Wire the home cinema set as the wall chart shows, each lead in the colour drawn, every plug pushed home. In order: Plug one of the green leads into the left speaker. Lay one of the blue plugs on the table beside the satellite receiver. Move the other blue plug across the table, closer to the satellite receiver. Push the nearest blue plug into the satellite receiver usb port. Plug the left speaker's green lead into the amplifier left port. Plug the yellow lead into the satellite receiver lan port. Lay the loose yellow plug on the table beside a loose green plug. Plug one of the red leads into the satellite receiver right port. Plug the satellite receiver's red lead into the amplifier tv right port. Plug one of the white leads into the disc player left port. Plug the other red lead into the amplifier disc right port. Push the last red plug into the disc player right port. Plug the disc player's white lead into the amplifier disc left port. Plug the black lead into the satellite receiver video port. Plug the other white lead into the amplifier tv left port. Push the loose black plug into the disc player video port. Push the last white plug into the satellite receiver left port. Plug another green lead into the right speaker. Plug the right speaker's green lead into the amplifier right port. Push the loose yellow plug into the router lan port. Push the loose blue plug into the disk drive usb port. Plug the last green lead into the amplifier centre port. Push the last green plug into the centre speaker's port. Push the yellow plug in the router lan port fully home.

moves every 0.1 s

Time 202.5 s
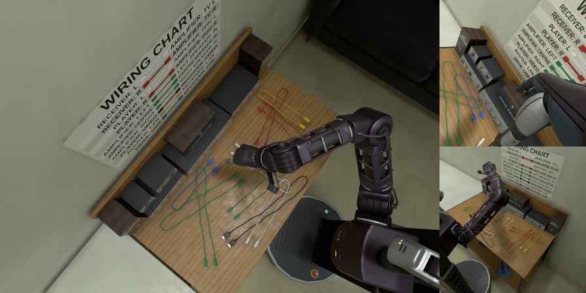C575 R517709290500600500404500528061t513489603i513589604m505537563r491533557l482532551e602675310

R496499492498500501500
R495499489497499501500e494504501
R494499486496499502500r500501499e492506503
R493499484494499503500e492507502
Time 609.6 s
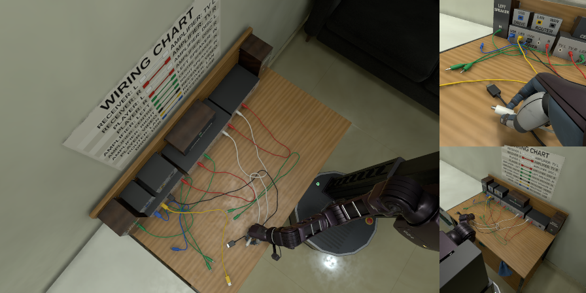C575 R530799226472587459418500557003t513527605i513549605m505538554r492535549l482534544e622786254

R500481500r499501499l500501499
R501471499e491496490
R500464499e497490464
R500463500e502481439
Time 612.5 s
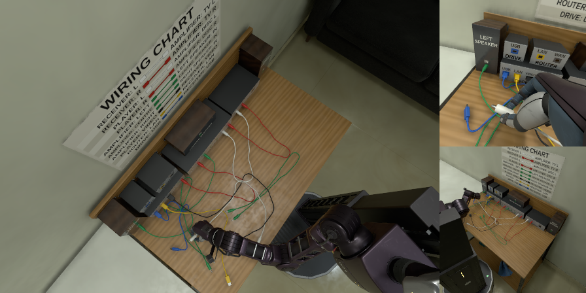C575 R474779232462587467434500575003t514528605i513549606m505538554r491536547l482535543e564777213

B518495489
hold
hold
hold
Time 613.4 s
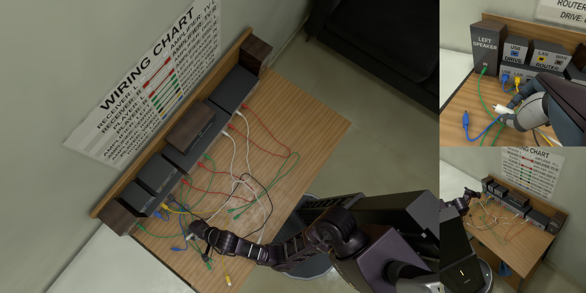C575 R471779233462587468435500576003t514528605i513549606m505538554r491536547l482535543e559777212

hold
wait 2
R501500501
R503501508500504500500
R506502517500508500500
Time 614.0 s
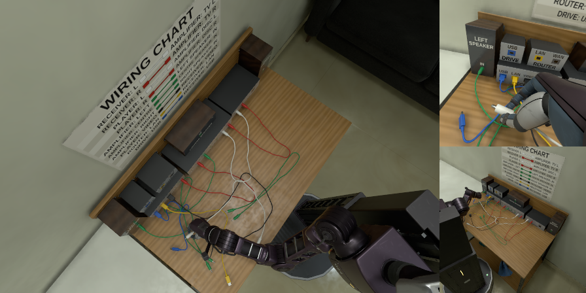C575 R472779235461587469438500579003t514528605i513549606m505538554r491536547l482535543e559777213

R508502524500513500500e502504506
R508502528500516500500e501504508
R508502528500517500500e500502505
R507502526500518500500e499501502
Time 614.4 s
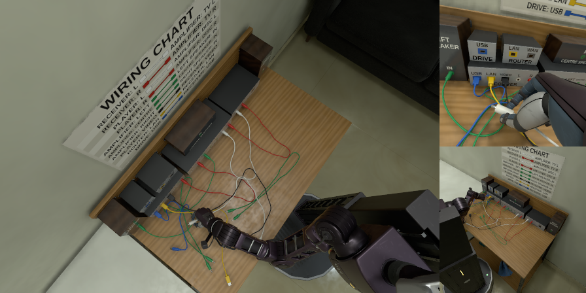C575 R475780248455586479458500591003t514528605i513549606m505538554r491536547l482535543e560778215

R507501524501518500500
R507501524501518500500r500500501
R507501523500518500500
R507500522500518500500
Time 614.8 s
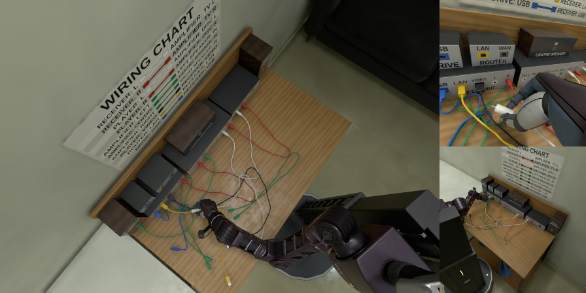C575 R477781258450586492484500599003t514528605i513549606m505538554r491536548l482535543e558777215

R507500521501518500500
R506500522501518500500
R506502522500518500500e489493497
R506503521500518500500
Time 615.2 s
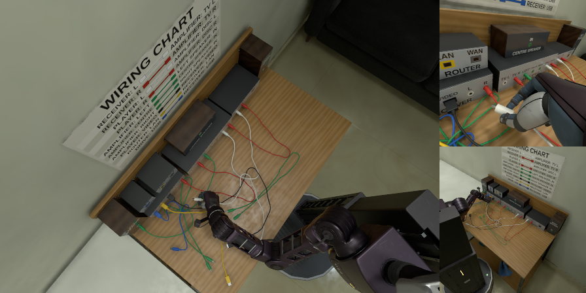C575 R480782269450586505511500599003t514528605i513549606m505538554r491536548l482535543e554775214

R506506520500518500500t500509497
R506508521500518500500t500508497r500500499
R506510521500518500500e488495503
R505512521501518500500e488494504
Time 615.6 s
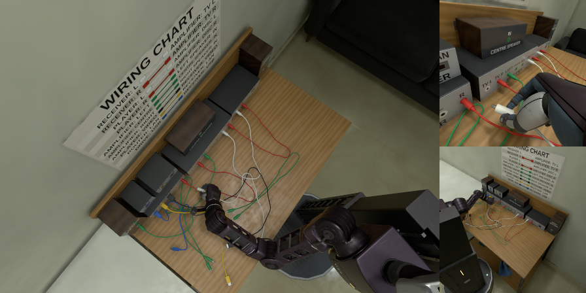C575 R482786278453586518537501593003t514528605i513549606m505538554r491536548l482535543e550773215

R504514522501518500500e487495507
R503516523500518500500e483492507
R498519524500517500500e477486506
R492519523500515500500t500509497e473483508
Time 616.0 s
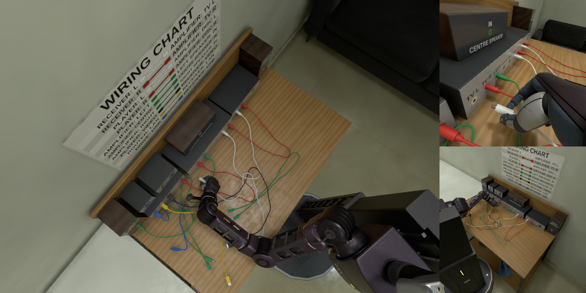C575 R482794289460586530560500580003t514528604i513549606m505538554r491536548l482535543e543769218

R488517519500510500500t500511497i502489496e475484510
R487512513t500513496i502488495m500500499e481488509
R493506506t501514496i503486495e490493506
R499501501t501516495i503485494
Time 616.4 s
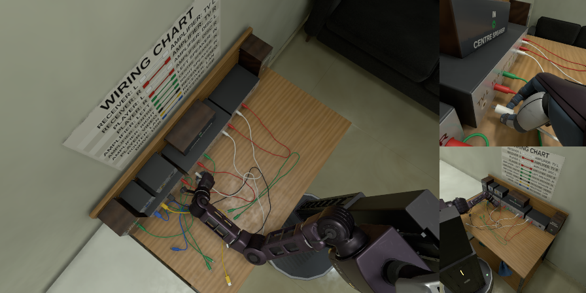C575 R477799294462587532565500576002t514528605i514549606m505538553r491536548l482535543e535764221

Rt501514495i502486495
R501499500t501508498i500491497r500500499
hold
Ri501491497m500500501r500500501
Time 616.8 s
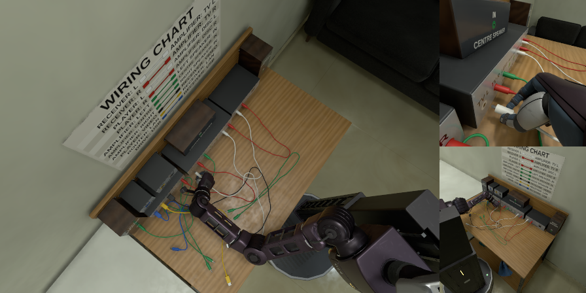C575 R477799294462586532565500576003t514528605i513549606m505538553r491536547l482535543e535764221

R499499501499501499500t501509497r500500501
R496500502498503498500i502490497e489492505
R495501503r500500499e488490505
R496500503500501499500m500500499e491491503
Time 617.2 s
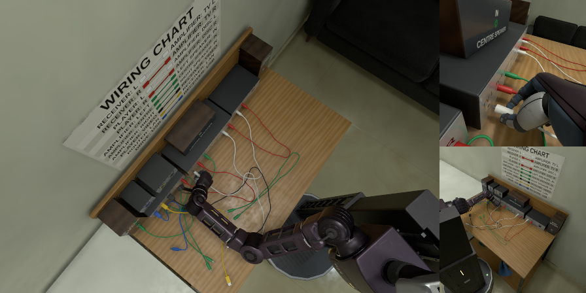C575 R476799295464588532567500574003t514528605i514549606m505538554r492536548l482535543e531762223

R497499502500501499500e493493502
R498498501500502500500e493493502
R498499501500503500500e493493503
R497499502500504500500e492492504
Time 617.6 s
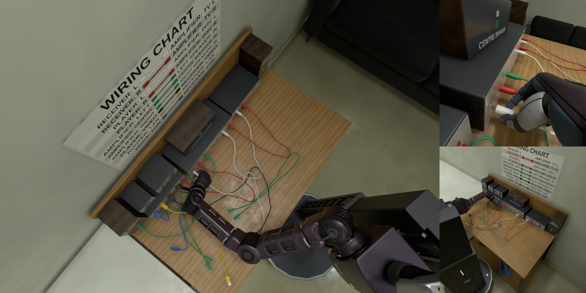C575 R474799296466588533569499572003t513528604i514549606m506538553r492536547l482535543e529759223

Rt502511497i501489496e494494503
Rt503513496i501487495
R499500501500501501500t504514495i502485494
Rt504516494i503484493
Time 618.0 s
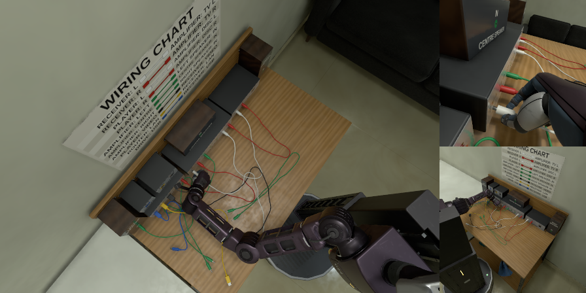C575 R474799296467588534571500570002t512528604i513548606m506538553r492536547l482535543e527757224

Rt505518493i504482492
R500499501t505520492i504481491
R499499501t505521492i504480491
R497499502e497496502
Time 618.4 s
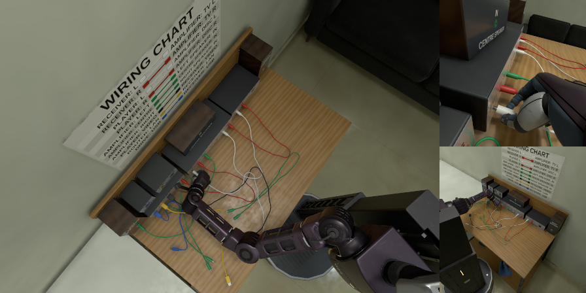C575 R474799296467588534571500570002t512529604i513548605m506538553r492536547l482535543e527757224

Re495494501
Rt506521492
hold
hold
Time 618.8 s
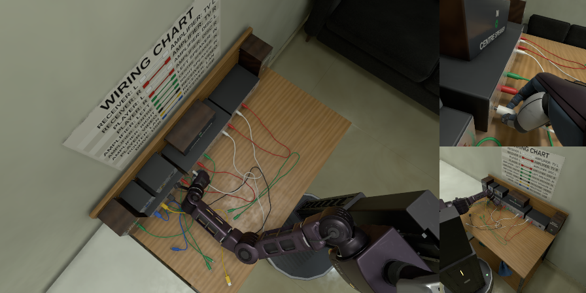C575 R474799296467588534571500570001t512529604i513549605m506538553r492536547l482535543e526755224

R498499502t507524490i505476488
R496499503t507526488i505474486
Ri506473486
R498499503t508527488
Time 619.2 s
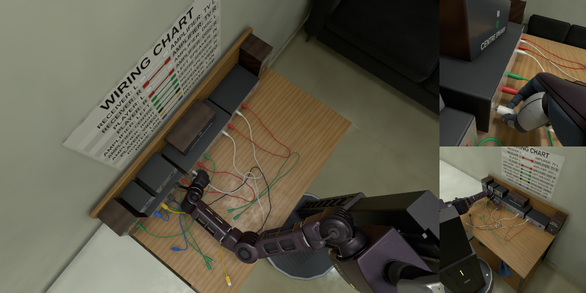C575 R473799297467588534571500570001t512529604i513549605m506538553r492536547l482535543e525755225

hold
hold
R496499503t509528486i507471484
R495499503t509529485i507470483
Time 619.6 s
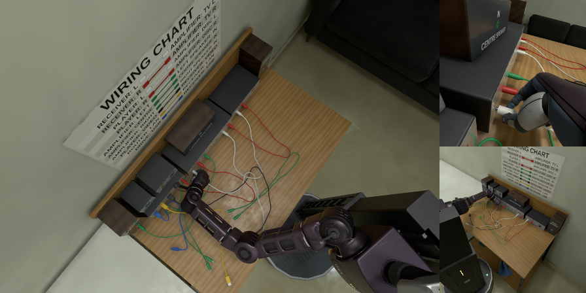C575 R473799297467588534571500570001t511530604i513549606m506538553r492536547l482535543e525755225

Rt509530485i507469482
R496500504
hold
hold
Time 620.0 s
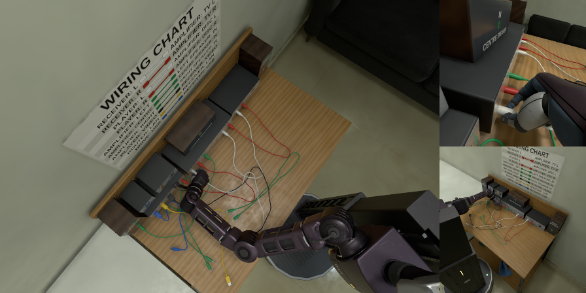C575 R472799297467588534571500570001t512530604i513549606m506538553r492536547l482535543e525755225

hold
hold
R500499501501498500500t505516494i503483493
R502499501501496501500t499500500i500499500
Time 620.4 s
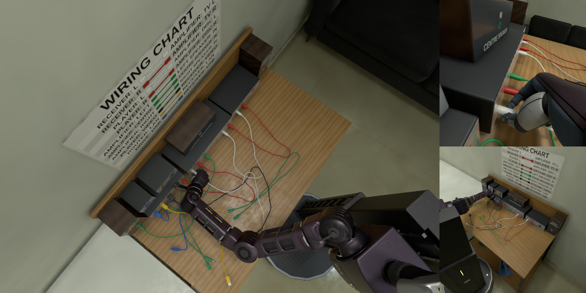C575 R473799297466588533570500572001t512529604i513549606m506538553r492536547l482535543e525755225

R503499501501496501500t500498500i500502500
R503499500501496501500t500497500i499504500
R503497499501495501500t501494499i500508499m500500502r500500501l500500501e503500492
R505494497500495501500t501494500m500498504r500499504l500499503
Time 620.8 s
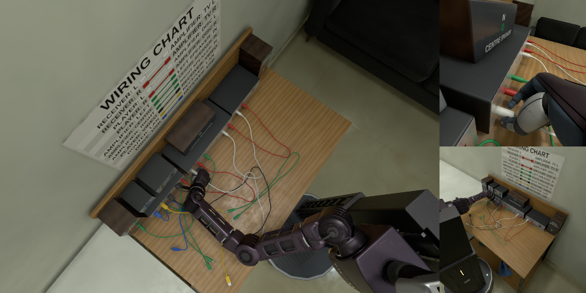C575 R473798297463587532565500576010t512524604i513555605m506537554r492536548l482535544e527756222

R507488495500496501500i500504500m500499506r500499503
R510483493501496501500t501499500m500500505r500499505l501498503
R512479491m500500505r500499504l501499503
R512478491500498500500t500501500m500500502r500499504l501499502
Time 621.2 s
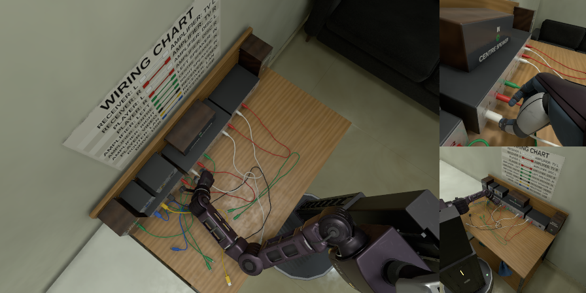C575 R477790294460587530561500579013t513521604i513557606m506536560r492534554l482533548e529755215

R508486494500499500500m500500502r500500502
R504495498m500500502l500500501
Rr500500501l500500501
Rl500500501
Rl500500501
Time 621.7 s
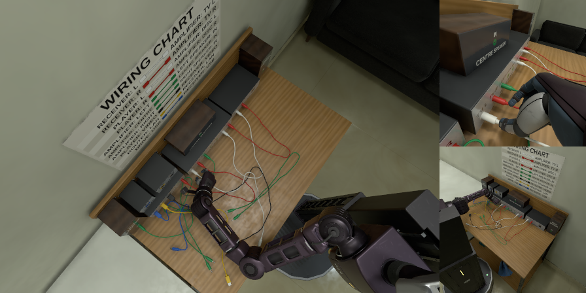C575 R479788293460587530561500580012t513522604i513557606m506536562r492534555l482533549e530754212

hold
R504497498t500497500i500502500
R509493494
R515488489e510502487
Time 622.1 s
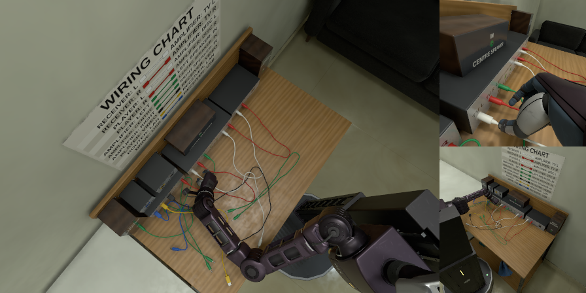C575 R481786291460587530561500580015t513519604i513559606m506536563r492534556l482533550e531753210

R520485485e516509487
R523483483e520514489
R523483483e521516492
R517487487e515512496
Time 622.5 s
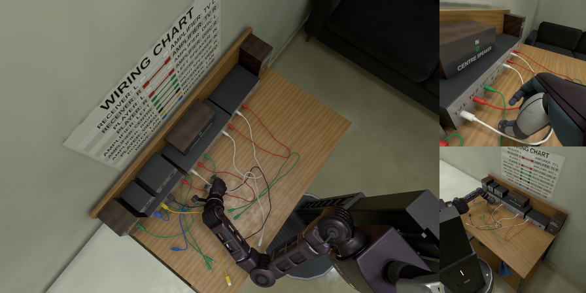C575 R490779285460586530560500580016t513519604i513559606m506536563r492534556l482533550e539758205

R508494494e507506499
hold
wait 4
R501499500
hold
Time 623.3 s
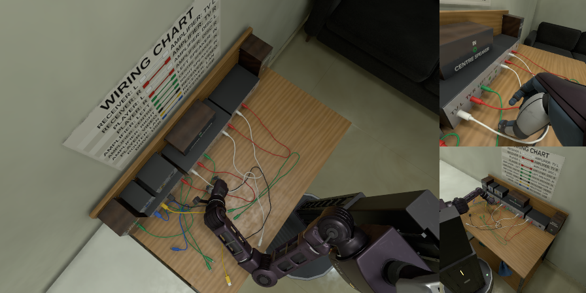C575 R491779284460587530561500580016t513519604i513559606m506536563r492534556l482533550e541760205

hold
B497502503
B487506511
B474512522
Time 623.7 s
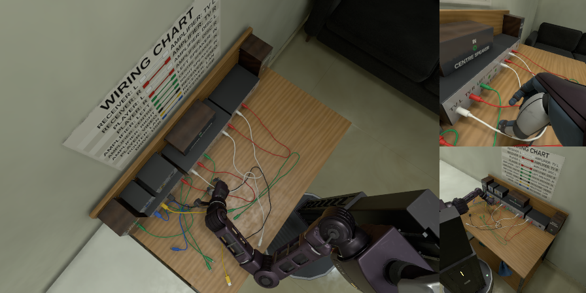C575 R493779281460587529559500581016t513519604i513559606m506536563r492534556l482533550e543760204

B462517533
B453521541
B448523546
B447523546
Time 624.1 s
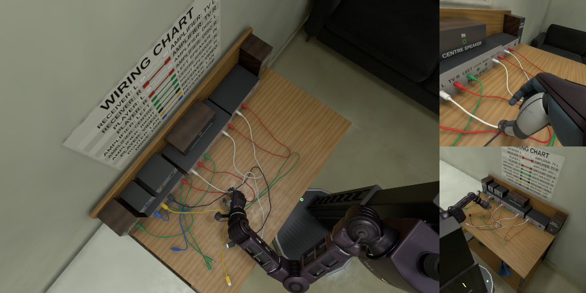C575 R509778270456587524548500588016t513519604i513559606m506536563r492534556l482533550e567760200

B450521544
B456519538
B466515530
B479510519
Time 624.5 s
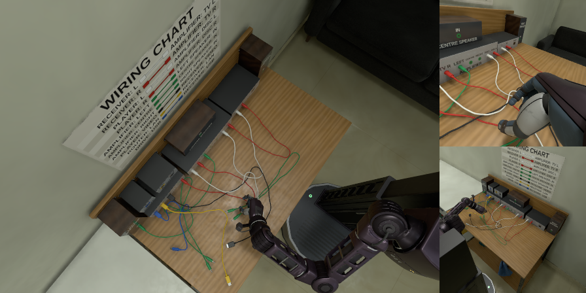C575 R524778263454586519538500592016t513519604i513559606m506536563r492534556l482533550e590760199

hold
hold
hold
hold
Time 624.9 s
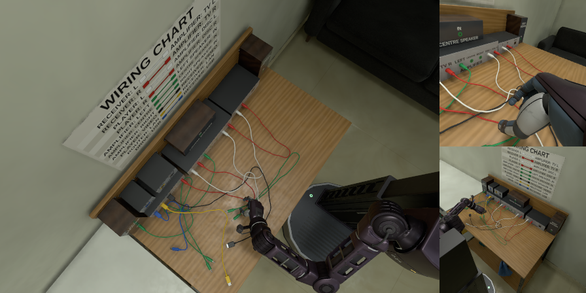C575 R523779262454587519538500593016t513519604i513559606m506536563r492534556l482533550e592760199

hold
hold
hold
R500500498500499500500
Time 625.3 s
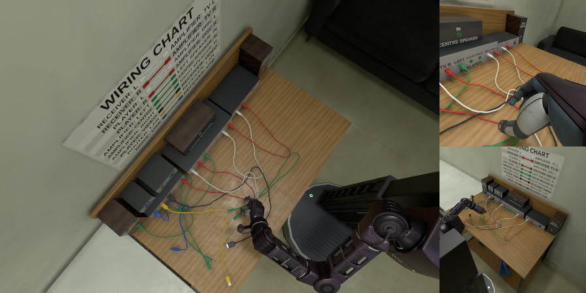C575 R524779262454587519538500593016t513519604i513559606m506536563r492534556l482533550e592760199

R501502491500495500500e508507502
R501505484500490500500e516515504
R501506480500485500500e521519507
R501507478500482500500e522519508
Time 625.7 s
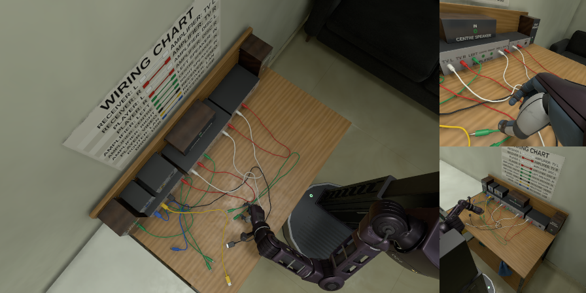C575 R523781255451587511522500598016t513519604i513559606m506536563r492534556l482533550e598765200

R501507479500481500500e521518510
R500506480500481500500e519518513
R500506482500482501500e517518516
R500506483499482501500e516517518
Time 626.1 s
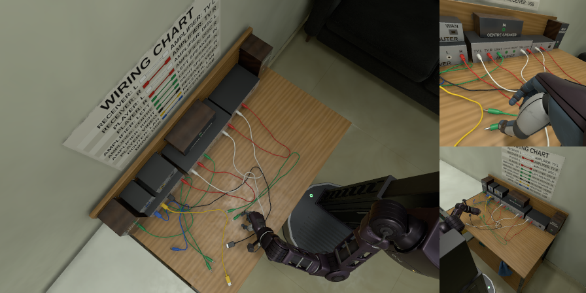C575 R523784246450587498494500600016t513519604i513559606m506536563r492534556l482533550e607773205

R500506482499481500500e514516520
R500505482500481500500e512516522
R500505482500481500500e510515523
R500506482500481500500e508514524
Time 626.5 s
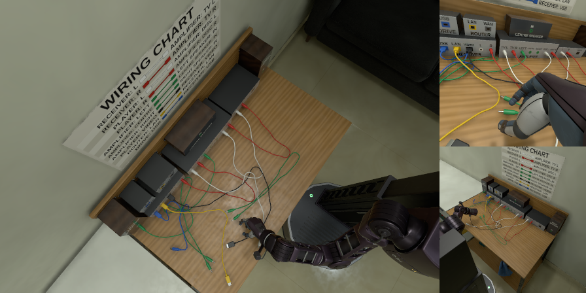C575 R523786238453587484466500594016t513519604i513559606m506536563r492534556l482533550e612779215

R499508481500482500500e507513524
R498510480499482500500e505512525
R495513483499483500500e502510528
R494515488500486500500e500509529
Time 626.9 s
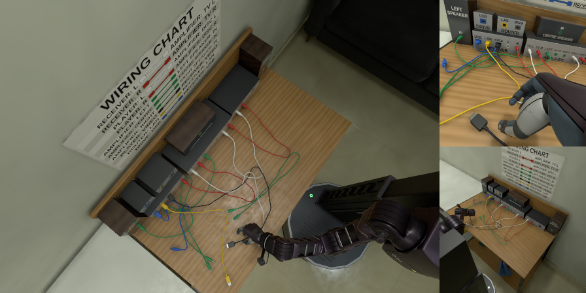C575 R521792230459587472444500583016t513519604i513559606m506536563r492534556l482533550e614784225

R496510494500492500500
hold
hold
hold
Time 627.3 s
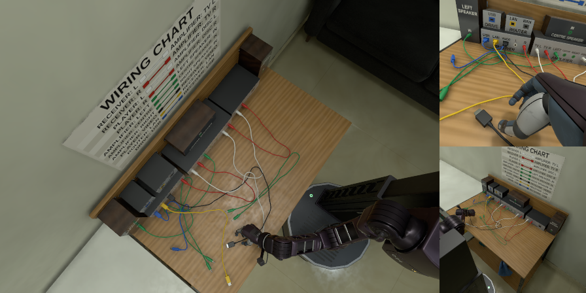C575 R521793229460587470440500580016t513519604i513559606m506536563r492534556l482533550e614785230

R496506495500506500500e496499499
R492512491500513500500e492498496
R491513489500516501500e489496495
R492512490500516501500e487496495
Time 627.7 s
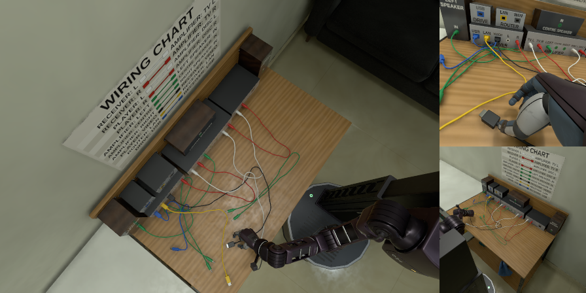C575 R517798225455587478455500589016t513519604i513559606m506536563r492534556l482533550e611785228

R492514491500514500500e487496495
R492516492500511500500e488496496
R495516494500506500500
R498514497
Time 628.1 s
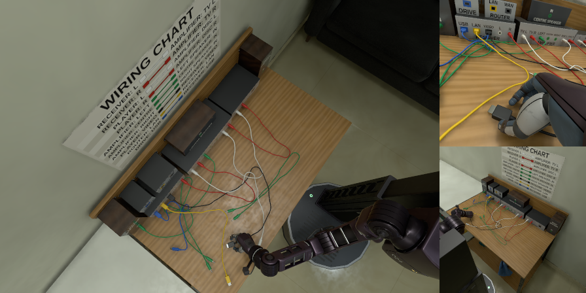C575 R514805223453587484468500595016t513519604i513559606m506536563r492534556l482533550e607783227

R500508499
hold
hold
Rt499505500i499495500
hold
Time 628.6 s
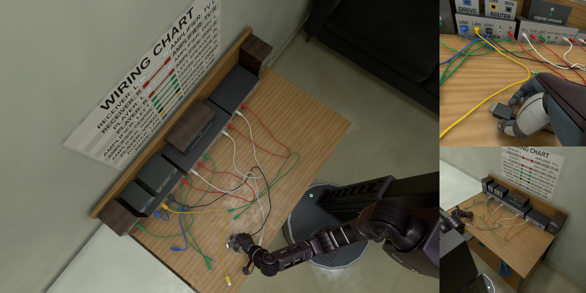C575 R514806223452586484468500595016t513519604i513559606m506536563r492534556l482533550e607783227

Ri500494500
Rt499504500i500492499
Rt500504500
Rt500501500i500496499
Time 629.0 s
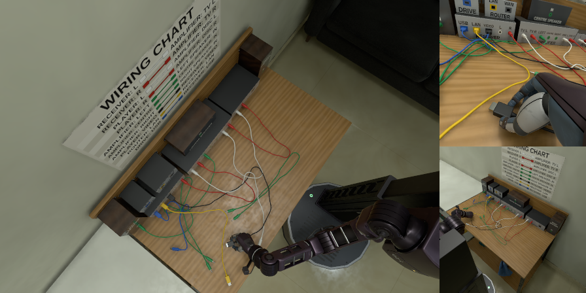C575 R514806223452586484468500595009t513524605i513555606m506536563r492534556l482533550e607783227

Rt500503499i501494498m500500499
Rt500508498i501489497m500500498r500500498l500501498
Rt500511497i502486496m500500497l501500498
R501499499m500500497r500500497l501500498
